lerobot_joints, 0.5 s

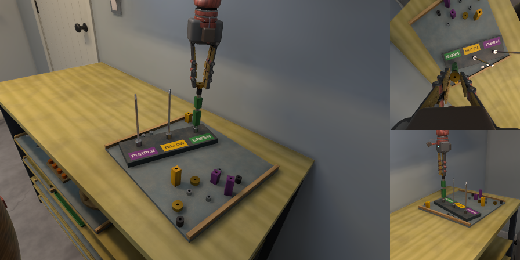R joints 17 38 19 63 -1 60 118, 731 -216 224, -1 -1 -100, -71 70 0, 26. Torso joints 323. Base. Camera 107 -547 496, 74 40 -54, 51 -85 8
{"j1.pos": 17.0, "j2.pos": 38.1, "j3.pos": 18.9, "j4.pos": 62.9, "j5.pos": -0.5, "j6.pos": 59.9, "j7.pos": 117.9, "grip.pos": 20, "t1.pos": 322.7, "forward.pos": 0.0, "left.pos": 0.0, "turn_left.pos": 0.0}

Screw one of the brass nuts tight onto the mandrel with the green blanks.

{"j1.pos": 16.9, "j2.pos": 38.6, "j3.pos": 18.9, "j4.pos": 62.4, "j5.pos": -0.6, "j6.pos": 60.2, "j7.pos": 167.2, "grip.pos": 31, "t1.pos": 322.7, "forward.pos": 0.1, "left.pos": 0.0, "turn_left.pos": 0.0}
